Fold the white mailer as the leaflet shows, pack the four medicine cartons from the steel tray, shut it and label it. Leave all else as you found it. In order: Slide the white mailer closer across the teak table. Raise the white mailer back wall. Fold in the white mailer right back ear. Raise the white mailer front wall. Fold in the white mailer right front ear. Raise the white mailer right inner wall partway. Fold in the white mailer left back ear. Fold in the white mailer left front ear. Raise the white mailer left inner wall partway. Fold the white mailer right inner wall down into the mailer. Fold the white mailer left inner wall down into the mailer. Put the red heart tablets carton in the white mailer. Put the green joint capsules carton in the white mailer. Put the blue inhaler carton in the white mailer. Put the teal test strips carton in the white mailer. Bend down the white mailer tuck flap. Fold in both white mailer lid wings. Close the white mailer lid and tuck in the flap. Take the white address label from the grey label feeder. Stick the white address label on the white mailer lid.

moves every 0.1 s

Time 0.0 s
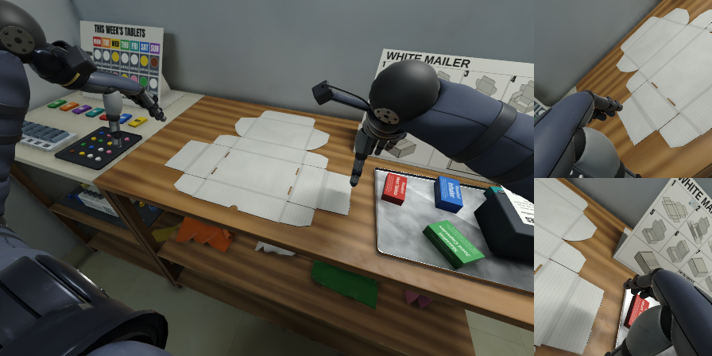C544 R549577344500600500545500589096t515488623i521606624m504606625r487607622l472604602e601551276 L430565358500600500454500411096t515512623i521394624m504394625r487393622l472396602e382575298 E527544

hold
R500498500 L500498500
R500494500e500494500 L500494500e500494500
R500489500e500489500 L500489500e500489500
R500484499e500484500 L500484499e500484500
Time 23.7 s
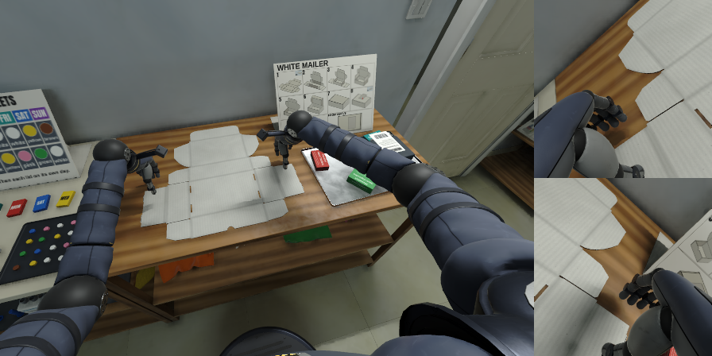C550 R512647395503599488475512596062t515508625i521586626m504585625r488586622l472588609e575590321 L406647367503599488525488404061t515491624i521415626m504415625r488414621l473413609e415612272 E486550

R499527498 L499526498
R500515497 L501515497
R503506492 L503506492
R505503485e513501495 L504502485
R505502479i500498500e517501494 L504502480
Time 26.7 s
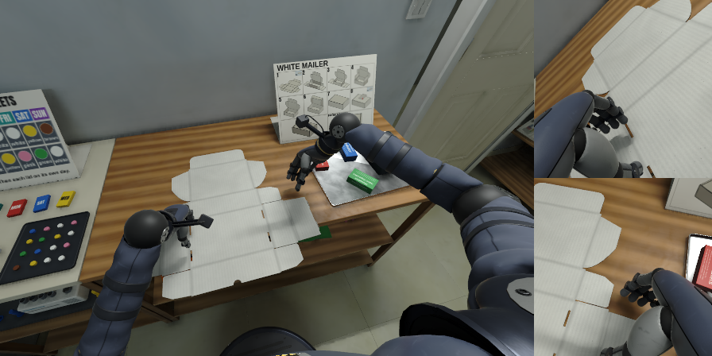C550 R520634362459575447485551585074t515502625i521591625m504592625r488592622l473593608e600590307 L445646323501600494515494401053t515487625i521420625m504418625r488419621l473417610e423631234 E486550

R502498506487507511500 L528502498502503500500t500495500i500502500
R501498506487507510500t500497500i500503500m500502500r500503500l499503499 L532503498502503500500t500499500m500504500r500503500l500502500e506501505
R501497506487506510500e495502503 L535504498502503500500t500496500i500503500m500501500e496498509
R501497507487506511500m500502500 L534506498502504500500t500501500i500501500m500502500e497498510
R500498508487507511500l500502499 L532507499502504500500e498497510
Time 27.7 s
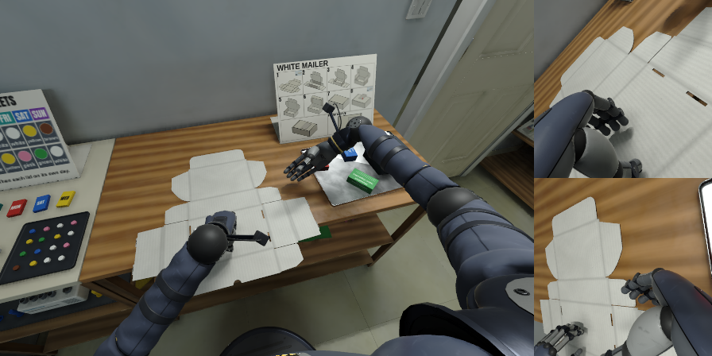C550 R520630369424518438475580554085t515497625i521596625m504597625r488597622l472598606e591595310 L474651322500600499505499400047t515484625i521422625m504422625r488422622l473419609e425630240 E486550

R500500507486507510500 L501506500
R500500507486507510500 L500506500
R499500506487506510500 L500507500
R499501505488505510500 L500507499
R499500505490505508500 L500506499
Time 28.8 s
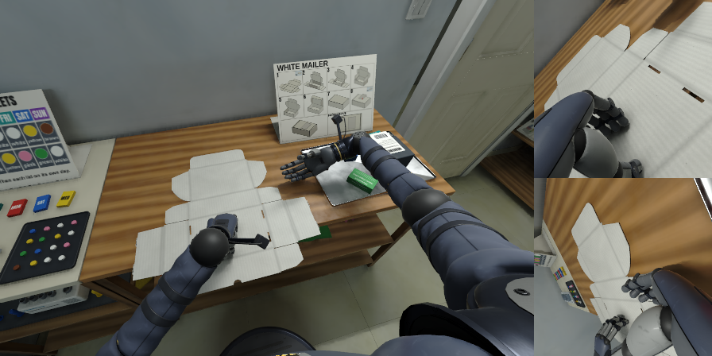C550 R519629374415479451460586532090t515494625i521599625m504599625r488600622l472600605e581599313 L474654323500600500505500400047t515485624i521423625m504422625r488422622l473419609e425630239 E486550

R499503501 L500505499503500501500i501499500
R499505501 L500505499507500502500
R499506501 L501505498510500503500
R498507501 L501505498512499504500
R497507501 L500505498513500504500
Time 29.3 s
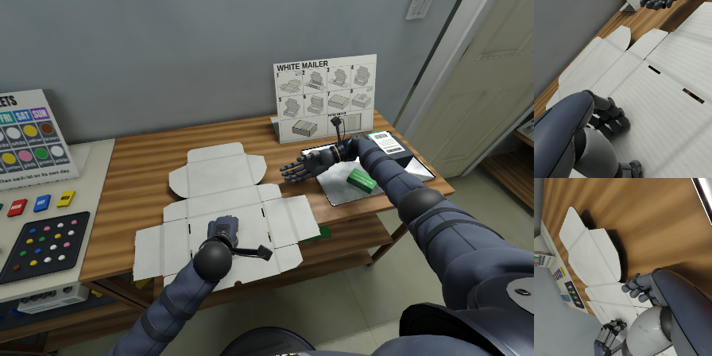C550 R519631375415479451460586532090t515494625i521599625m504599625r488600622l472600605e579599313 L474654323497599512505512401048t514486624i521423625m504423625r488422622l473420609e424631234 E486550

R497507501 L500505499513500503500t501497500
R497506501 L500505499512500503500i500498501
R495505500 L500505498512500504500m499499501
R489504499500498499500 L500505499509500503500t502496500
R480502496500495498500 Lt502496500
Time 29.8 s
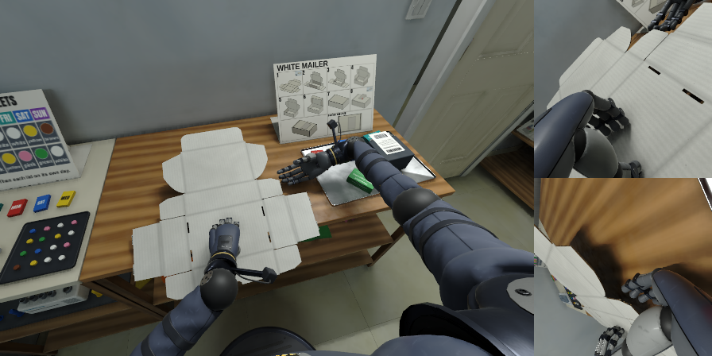C550 R515634374416480450460586532090t515494625i521599625m504599625r488600622l472600605e576600314 L475654322491593535503535406049t514486624i521422626m503422626r488422622l473420609e423631226 E486550

R466500494501492496500 L499505502502500501500t502495500m501500500
R455500491501491495500 Li499499500m501500500
R457500491501492496500 Lt503495500
R467500493501495497500 Lt503495500
R480501495 L498505503499499500500t503495500
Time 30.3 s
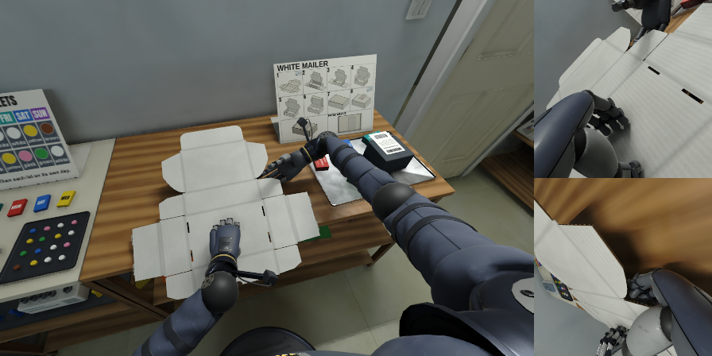C550 R496634369422486438462588528090t515494625i521599625m504599625r488600622l472600605e567600317 L475654322491593536503537407049t514485624i521422626m504422626r488422622l473420609e423631225 E486550

R489502497501499500500 L498505503498499500500i500500499
R496502498503499500500e504500499 L498505505494500499500t504494500m500500499e498499510
R499502498505500501500 L497505506489500497500e499499516
R501503497507500501500 L497505506487499497500e502499517
R501503496509500502500 L498505505487499497500
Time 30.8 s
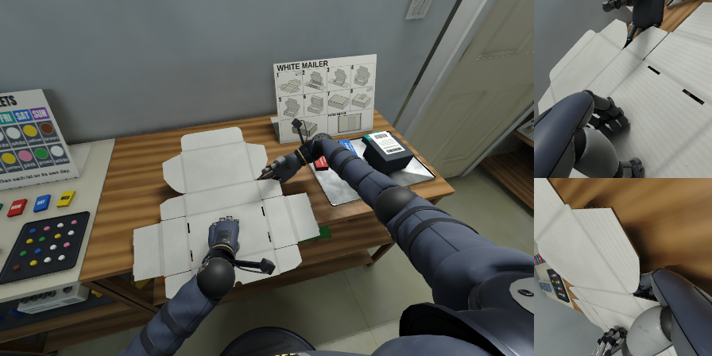C550 R493635367423490437461586533091t515494625i521601625m504599625r488600622l472600605e569601315 L475654322494597525504526403046t516483624i521422625m504423624r488422622l473420609e423631231 E486550

R501502494511501502500 L498505504487500497500i500499501m499499501
R501501493512501502500i499496501 L498506503487500497500t499503500
R502501492512501503500i499495501 L498508503486500498500t498504500
R502501491513501503500i499494501 L498510502485500499500i501496501m500497502
R502500490513501503500i500493502 L498511502487500499500e502498517
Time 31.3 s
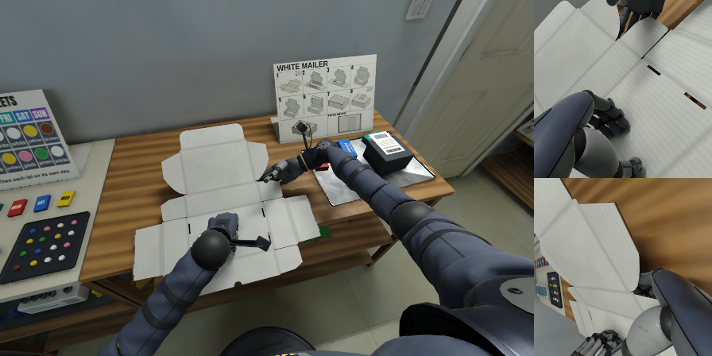C550 R494637363422500437459575551092t515494625i521603624m504600625r488600622l472600605e577606308 L475654324500600505504505400042t516483624i520425624m504425624r488422622l473420609e425630240 E486550

R502499489514500504500 L498512502490499500500t499496500i501501501m500501502r500504500l500503500e498497514
R503497486516500504500i500492502m500499500 L498512503t499495500i500503501m500503501r500505500l500509500e499497509
R504495484517500505500i500492502 L498512506498498501500t499491500i500506501m500507501r500508500l500510500e501499503
R504495482518500505500i500491502 L498511506501498501500t500489500i500509501m500509501r500512500l500511500
R504496481519500505500m500498501 L498510506503497501500t500489500i500507501m500509501r500512500l500511500
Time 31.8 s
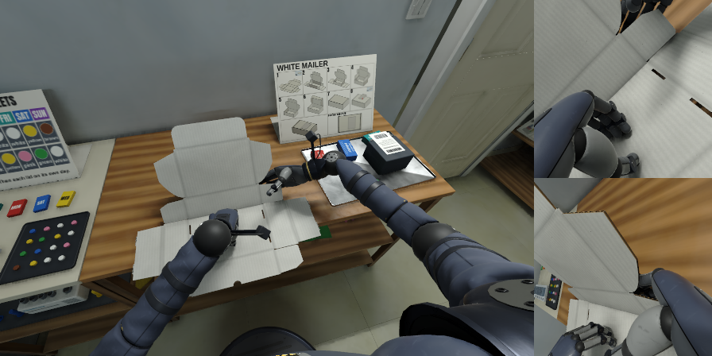C550 R496636356421513440455554571092t515494625i521601625m504600625r488600622l472600605e588610298 L475654326501600499507498400027t515477624i521435624m504434624r488428622l473429610e425629244 E486550

R504499480518499505500 L498510505506496501500t500489500i500507502m500508502r500512500l500511500
R505502480518499505500i500492501 L498510504510496502500t500494499i500500501m500502501r500505500l500506500
R505505480518499505500 L498512503512495503500t501490499i500502501m500503501r500505500l500506500
R504507482517499505500i499494501m500498500 L498513503514494503500t502487498i500504500m500504500r500505500l500506500
R504510483517500505500 L498515502516495503500t502487499i500503501l500506500
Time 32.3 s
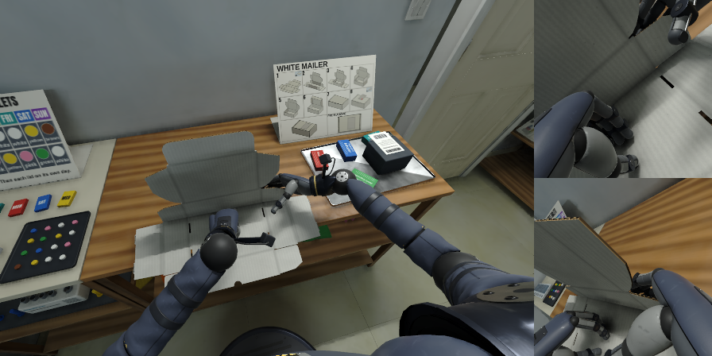C550 R498636346419528448451517585090t515494625i522597626m504600626r488600622l472600605e594615285 L475653329498598518515518403019t512478626i521444625m504444625r488443622l472443610e426631239 E486550

R503513484517500505500t500503500i499497501m500500499l500499501e503511473 L497516501518495504500t503484499i500505500m500505500r500505500l500504499
R503516485517499505500t500504500i499500500m500501500l500501499 L497517501517495505500t504483499r500504500
R502517486517499504500i499502500m500501500r500499500 L497519503514496504500t505483498
R501515490512500503500t500503499i499502499l500502499 L496519506510497503500t506482498m500501500
R500514492506499502500t500502500i499498500m500497500l500498501 L494520508507498503500t507480496i500504499m500502499
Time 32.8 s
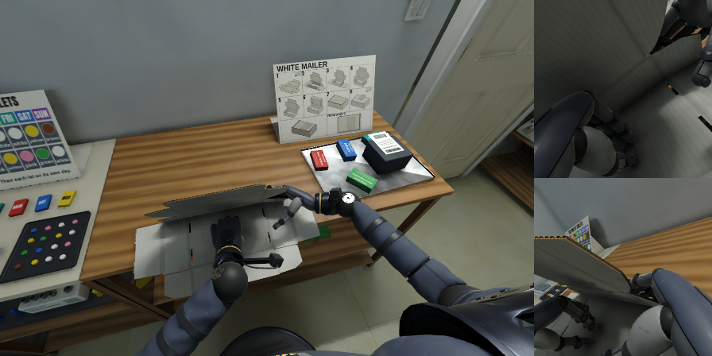C549 R500641339416536459451484586088t515498625i521599626m504603625r488604621l473601604e593621272 L476652328492591540519541411008t508472626i521449625m504449625r488449622l472447609e428633230 E486550

R499510496t500513501i500492501m500494500r500495501l499498501 L494519510505498502500t508470491i499510496m500505498
R498503501496500499500t501518502i500489502m500492501r500494502l500499501 Lt509467485i499516493m501508496
R498494507489500497500t500510502i500492502m500495501r500497501 L497509504t507473486i499517492m501510495
R497489511483500496500t500493500i499500500m500499500 Li499517492
R497489515481500495500t499482498i500505499m500502499r500501500
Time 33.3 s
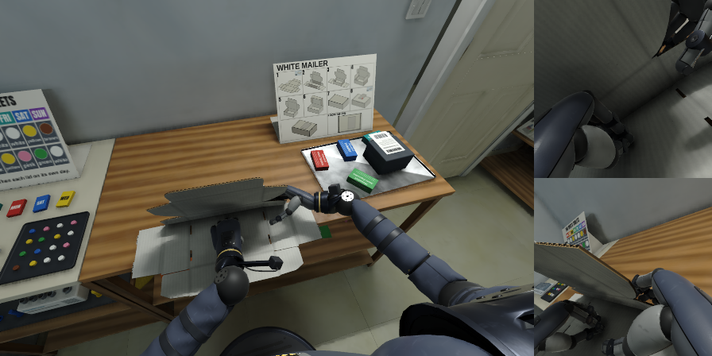C550 R500640339417533454450495587070t515510627i521594627m504597626r488599622l473599605e594619275 L475655329490589544520545413000t512453621i520450625m504448626r488449622l472447609e428633228 E486550

R496491517481500495500t500484498i500505499
R495492518481500495500i501504499m500501500
R495493518482500495500 Lt506477488
R495495518482500495500
R495498518482500495500i500499500
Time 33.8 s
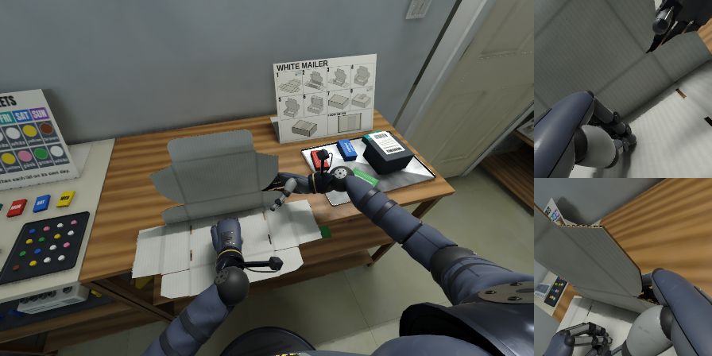C550 R497636348420522444451530582091t515495625i521601625m504600625r488600622l473599605e593613289 L475655329490589545520546413000t512452621i522452625m504448626r488449622l472447609e428633228 E486550

R495500519482500495500
R495501519482500495500
R495502517483500495500
R496502514486500496500
R497501509492500498500
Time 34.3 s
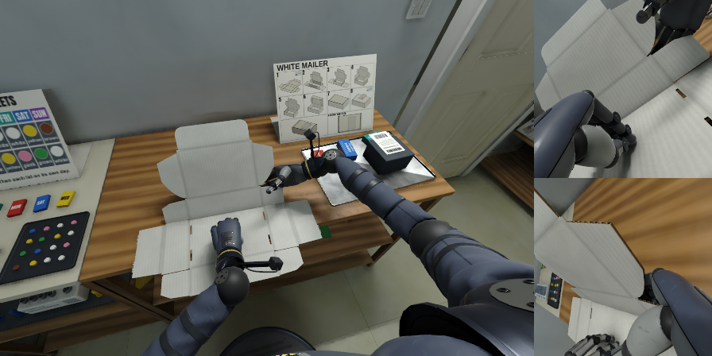C550 R495636357422510439455559567090t515494625i521600625m504600625r488600622l473599605e585609301 L475655329490589545520546413000t512452621i522452625m504448626r488449622l472447609e428633228 E486550

hold
hold
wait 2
Ri500499501
R500501501
R500502501i500498501
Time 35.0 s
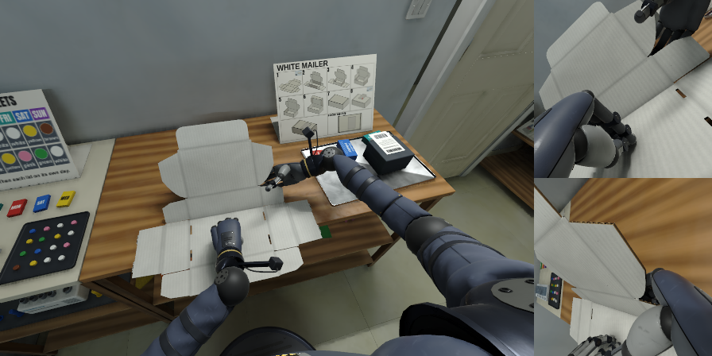C550 R495636358422509438455560566090t515494625i521600625m504600625r488600622l473599605e584609302 L475655329490589545520546413000t512452621i522452625m504448626r488449622l472447609e428633228 E486550

Ri500499500
hold
R499500500
R503501500500500499500
R521507502500500498500
R539512502499500496500e520492495
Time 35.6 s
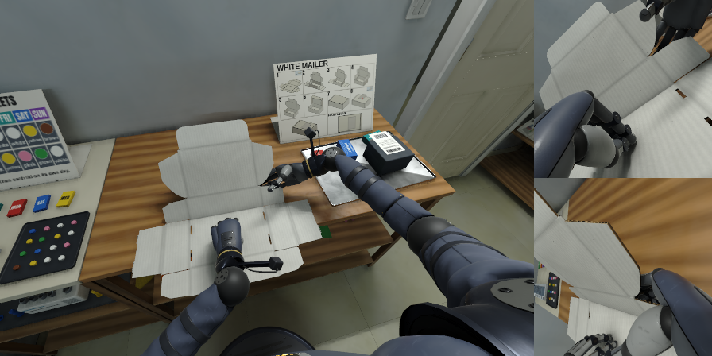C550 R499637359422510439456561566090t515494625i521600625m504600625r488600622l473599605e586608301 L475655329490589545520546413000t512452621i522452625m504448626r488449622l472447609e428633228 E486550

R537508494500499494500
R525501485502498494500
R509492475502498496500
R497486471503498497500
R485486475504502495500i500497501
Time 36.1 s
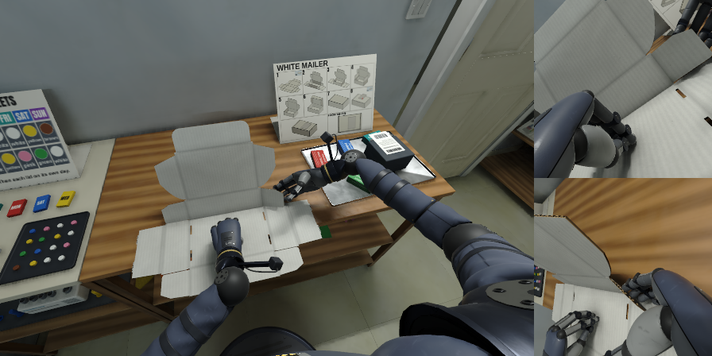C550 R510636349424519437460563567091t515494625i521601625m504600625r488600622l473599605e599604295 L475655329490589545520546413000t512452621i522452625m504448626r488449622l472447609e428633228 E486550

R475489483506506493500
R471493489509509491500
R470497493510510490500i501496501
R471501496512509490500
R471505499513509491500
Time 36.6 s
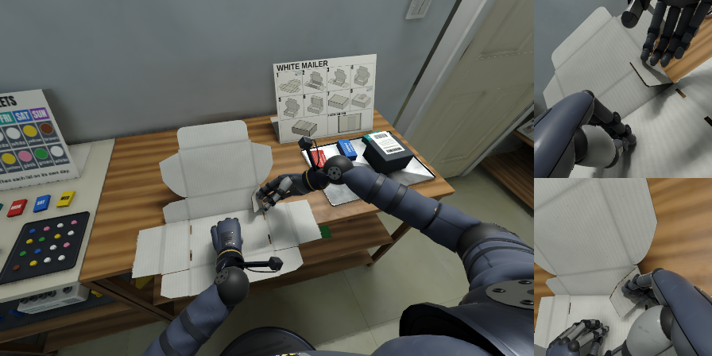C550 R497634344421540453480556580089t515494625i521598626m504600625r488600622l473599605e601602295 L475655329490589545520546413000t512452621i522452625m504448626r488449622l472447609e428633228 E486550

R472511502513509491500i500499500
R474515505513509491500i500500499
R478518507513509492500i500501499
R484518507511507494500i500502499
R491513504507504496500i500502500
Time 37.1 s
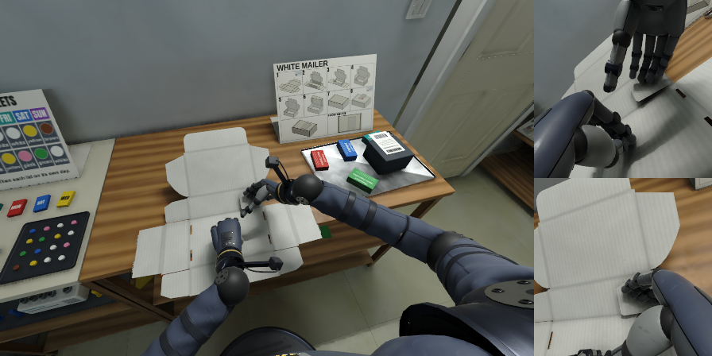C550 R483642347424561480503534594089t515494625i521598625m504599625r488598622l473599605e590611294 L475655329490589545520546413000t512452621i522452625m504447626r488449622l472447609e428633228 E486550

R498505501504501498500r500502499
R507496494507499498500
R515490488513498497500r499502499
R519492487516497496500
R520497490517497496500
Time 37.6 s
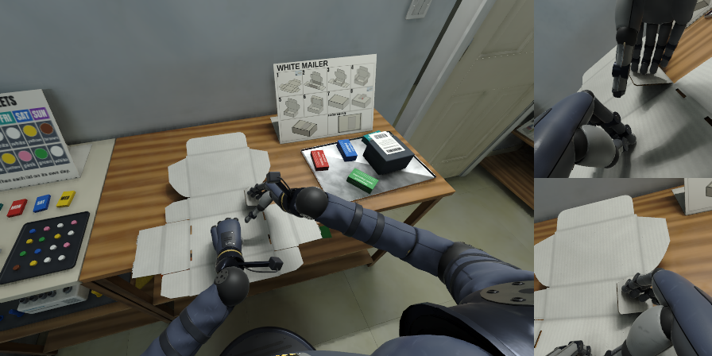C550 R488640343427568492503515599090t515494625i521599625m504599625r487600621l473599605e595612288 L475655329490589545520546413000t513452621i522452625m504447626r488449622l472447609e428633228 E486550

R521501496518498495500e520496482
R521504501518499494500r500499500e517496483
R520507507517499493500
R519508512515499492500t500501500r500498500l499500500 L498504500
R515505508513498492500t500506501i500497501m500498500 L498497500
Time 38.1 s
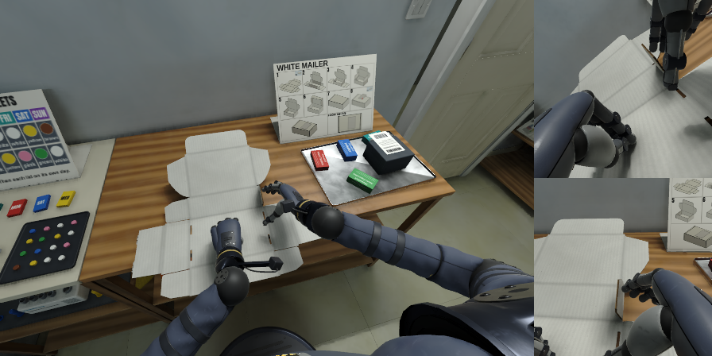C550 R500643345436576513500482598089t515495625i521599625m504599625r487599621l473598605e604610280 L475655329490589545520546413000t513452621i522452625m504447626r488449622l472447609e428633228 E486550

R511501501512497493500t500502500i500498500 L498491500499500500500e496499504
R509498493511496494500t500506501i500496501m500498500 L499490500499501500500
R509497489510496494500t500500499i500499499m500498500r500497501l500499500 L499494500499503500500t506478488i497514493
R509497486509495494500t500504500i500499500m500498500 L498497501498507501500t505486493i498508496m500507496r500499500l500499501
R509497484508494494500t500512501i500495501m500496500r500496500l500499500 L498499501497510502500t503499500i499500499m500501498r500496500l500496501
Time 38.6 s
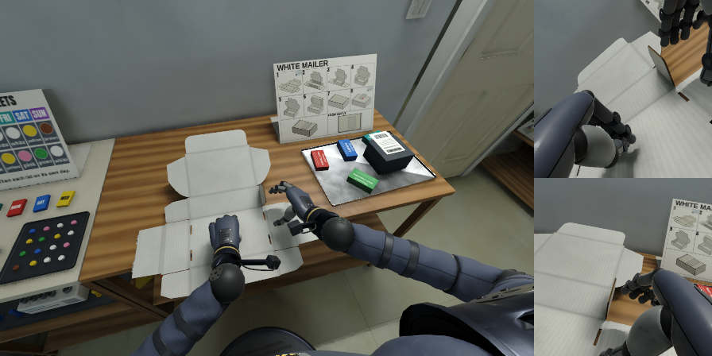C550 R506642342444579525489463592081t515500625i521595626m504596625r487596622l473594607e609608274 L474652329491590543514544411000t512452621i522452625m504448626r488449622l472446609e424632229 E486550

R508496483508494494500t500501500i500499500m500499500 L498499502496514502500t503514503i500490501m500495499r500493499l500492500
R508496482508495495500t500508500i500495500m500497500r500496500l499501500 L497499502495517503500t503510503i499493501m500496500r500495500l501495500
R507497481507496496500t500496499i500502499m500497500 L496499501494518503500t502517502i500486501m500494499r500492500l500491500
R505498482506496496500t500500499i500501500m500498500e509492490 L497500501494518502500t500506501i499496500m500496500r500497500l500497500
R505498484505497496500t500512499i500493500m500494500e508492493 L497500502494518502500t500511500i500490499m500489500r500491500l500490500
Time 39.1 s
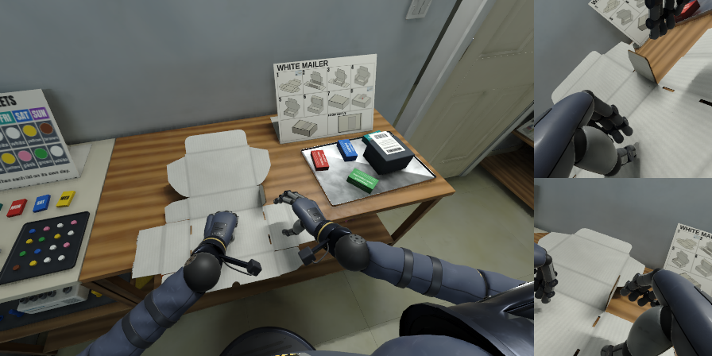C550 R510640332449580531476452585073t515505625i521593626m504592625r487592622l472593608e615603267 L473652329499593536484535408013t515468624i521438626m504441625r488439621l472436609e410626236 E486550

R505499484505498496500t500497500i500498500m500499500 L497499502494518503500t500502500i500498499m500495500r500497500l500498500
R504499485504499496500t500495500 L497499502494518503500t500510500i500490500m500489500r500490500l501491500
R503499485504499497500 L498499502494517502500t500503500i500497500m500497500r500497500l500498500
R502500484505499497500 L497500502494517502500t500511500i500490500m500490500r500489500l500489500
R500502483505499497500 L497500502494518503500t500503500i500498500m500498500r500497500l500497500
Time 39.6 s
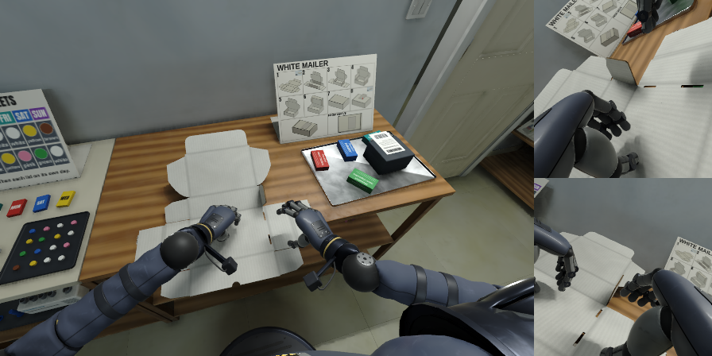C550 R513640324454581537471447579073t515503625i521591626m504591625r487592622l472594608e618602261 L472652330504597524452523415031t515476624i521430625m504430625r488430621l472428610e396615246 E486550

R498504480506500497500 L497500502494518503500t500510500i500490500m500490500r500490500l500490500
R496504477506500497500 L498500502494518503500t500503500i500497500m500497500r500497500l500498499
R494505473506500497500e494508479 L498499502493518502500t500510500i500489500m500490500r500490500l500490499
R492508472506500497500 L497499502493518502500t500503500i500498500m500498500r500498500l500498500
R489511471506500496500 L498500502494518503500t500510500i500490500m500490500r500490500l500490500
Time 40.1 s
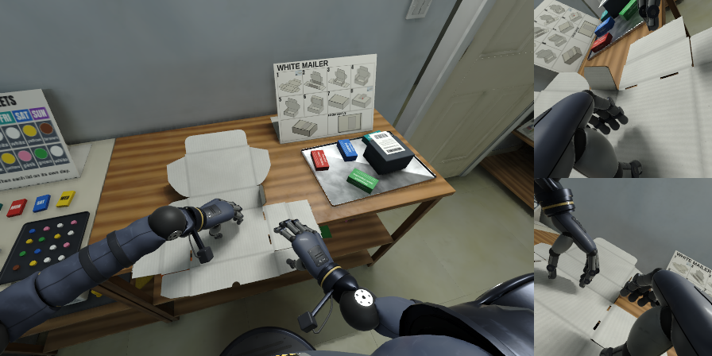C550 R511642312458579546468440573073t515503625i521591626m504591625r487592622l472594608e615606249 L471651330505599513427512432051t515486625i521420625m504420625r488420622l472418609e388601259 E486550

R487513472507501496500 L498500502494517503500t500503500i500498500m500498500r500498500l500498500
R486515479506501496500 L499500501494515502500t500510500i500490500m500490500r500490500l500492498
R486519487504502496500 L499500501495513502500t500508500i500492500m500492500r500492500l500493498
R486526494503503496500 L499500502497509501500l500493498e502491511
R486531499502503496500 L499501501498506500500
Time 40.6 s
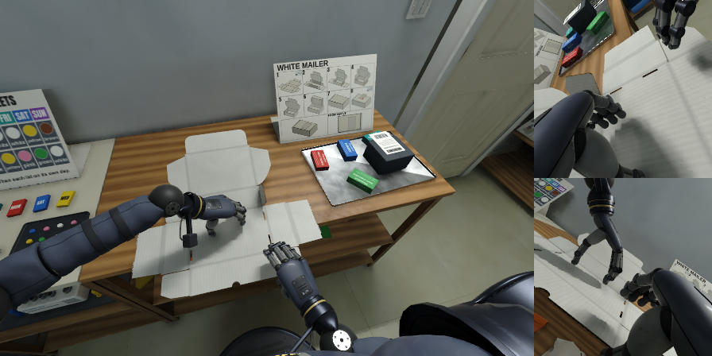C550 R503652301467576556465435568073t515503625i521591626m504591625r487592622l472594608e605615237 L470651331502600502410503456074t515498625i521408626m504408625r488408622l472406607e389594268 E486550

R489526505501502497500 L500505500499503500500
R493517509 L500509499
R496509514e493507510 L500511499
R497504516e495506511 L500510500
R498501511e496503507 L500508500
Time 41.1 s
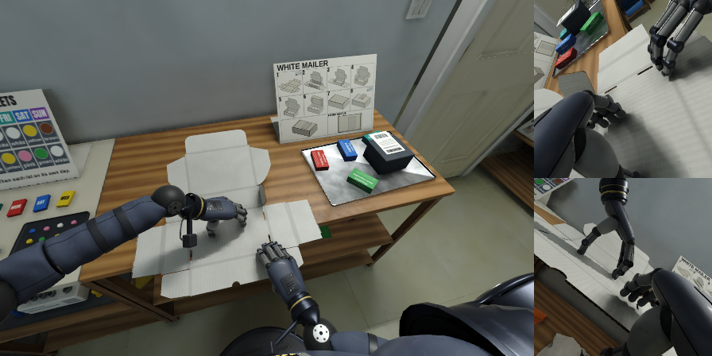C550 R499661307470576557464435567073t515503625i521591626m504591625r487592622l472594608e598620240 L470654331502600501409502458078t515501624i521408625m504408625r488407622l472406607e390594269 E486550

R499500505500501500500e498501502
R499500501 Lt500497500
hold
Lt500496500
hold
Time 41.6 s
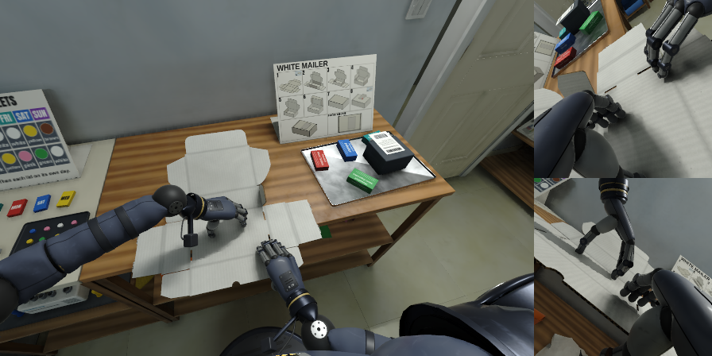C550 R499661308470576557465435568073t515503625i521591626m504591625r487592622l472594608e597621241 L470655332501600501409502458079t515501624i521408625m504407625r488407622l472406607e390594269 E486550

R500495501 L498508499t500495501
R500487500 L498510499
R500480500 L499512499t500495501
R499476501 L499513499t500494501m500501501
R499474502 L498514499t500493501
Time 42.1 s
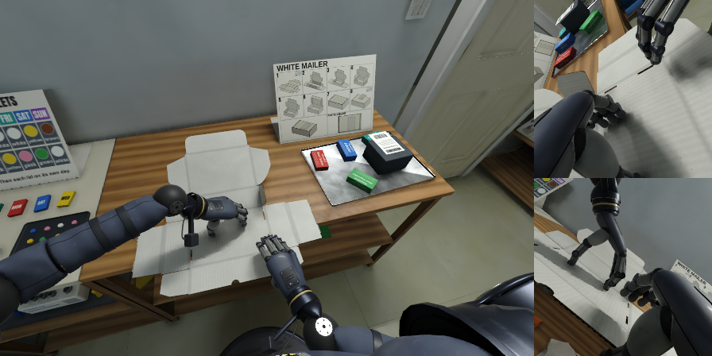C550 R499652308470576557465435568076t515500624i521591626m504591625r487592622l472594608e598620240 L470655332501600501409501458079t515502624i521408625m504408625r488407622l472406607e390595270 E486550

R499474503 L497515498t500492501
R499476507t499504500
R498477510t499505500e501501511 Lt500491501m499499501
R497479514t499506500 L498515498
R496481518t499507501 Lt500490501
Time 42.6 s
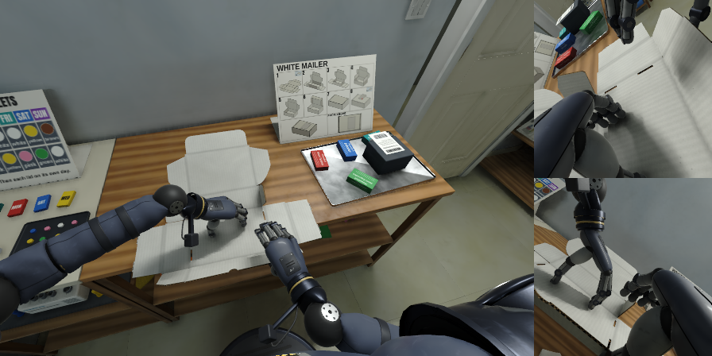C550 R498639312470576558465435568077t516498624i521591626m504591625r487592622l472594608e599620244 L470655332501600502409502458079t515501624i521408625m504408625r488407622l472406607e390595270 E486550

R494485523t498508501
R493491529t498509501 Lt500489501
R493499533t498511501 Lt500489501
R493507533t499511501 Lt500488501
R495513528t499510501
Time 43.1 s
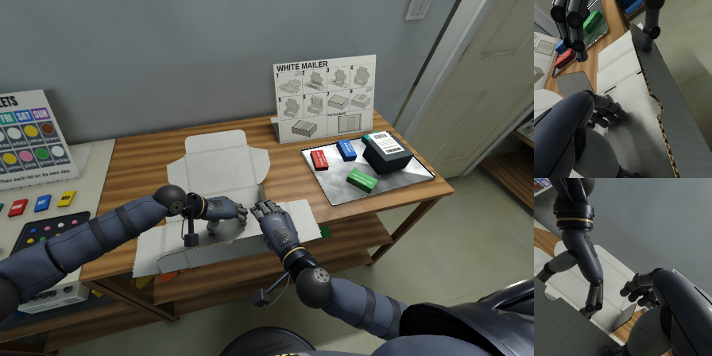C550 R495637327470576557465435568074t514502624i521591626m504591625r487592622l472594608e594623255 L470655332501600502409502458078t515501624i521408625m504407625r488407622l472406607e390595270 E486550

R496517519t500508500e496502511 Lt500488501
R498515511e498501506 Lt500487501
R499510506e499501501
R500501501t501503500e501500498 Lt500487501
R501491494 Lt500486501
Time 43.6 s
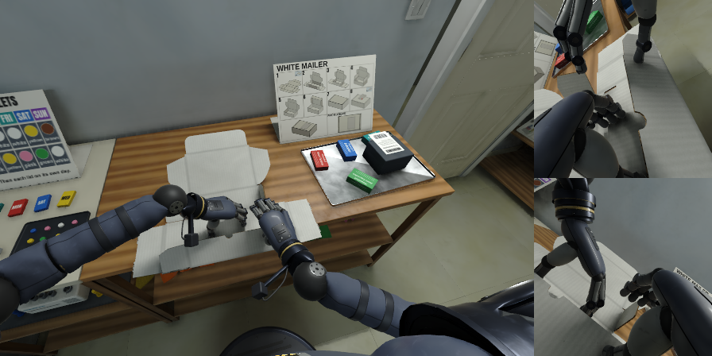C550 R494640329470576557465436568069t514506624i521591626m504591625r487592622l472594608e593623258 L470655333501600502409501458078t515500624i521408625m504407625r488407622l472406607e390595270 E486550

R505490481t501504500i500497500m500495500r500495500l500495502
R509498464t500502500 Lm500500502
R514507456499500499500t500509500i500490500m500488500r500489500l500488501
R519511457499501499500t500499500i500490500m500488500r500488500l500489500e520483464 Lt500485502
R524513465498504499500i500490500m500488500r500488500l500490499e522480470 L499514499t500485501m500501501
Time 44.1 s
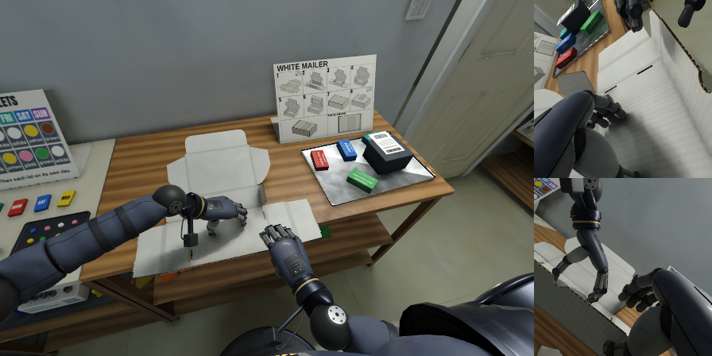C550 R503639308472577557465436569053t515511624i521581626m504578625r487579622l473580609e601618243 L470654332501600502409502458078t515500625i521408625m504407626r488407622l472406607e390594270 E486550

R531515474497506499500i500489500m500488500r500488500l500490500 L499513499t500485501
R532522485501509500500i500488500m500488500r500487500l500488500 L499512499t500492501i500502500m500501500
R529534495507510502500i500487500m500488500r500488500l500488500e505491484 L499511499t500489500i499505500m500502499
R523537504510509502500t500502500m500499500r500495500l500494500e498501495 L499509499t500484500i499508500m500504499
R515532513509506502500t500513499i500496498m500499499r500497500l500496500 L499508499
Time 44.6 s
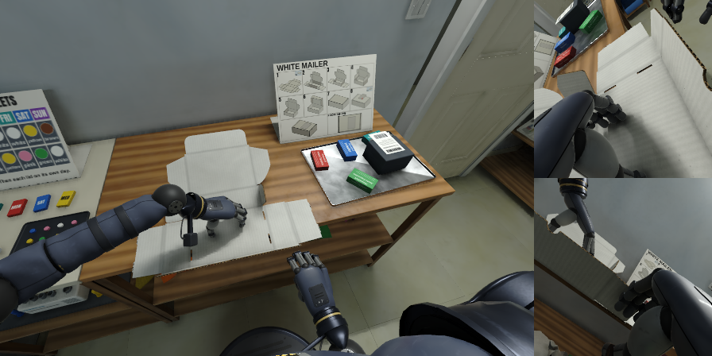C550 R518654303479571568477429567040t515509624i521564626m504565625r487564622l473566609e607611233 L469654332501600501409501458073t515499624i521412625m504409625r488407622l472406607e390594270 E486550

R508521515505504501500t500505500i500495499m500496500r500497500l500497500 Lt500487500i500503500m500504500
R503510509502502500500t500511500i500496500m500495500l500497500 Lt500491500i500500501m500501500
Rt500513501i500498501m500496501l500498500 Lt500494500i500498500m500499500
Rt500514500i500498500m500498500 Lt500496500
Rt500513500i500499500 Lt500497501i500496500
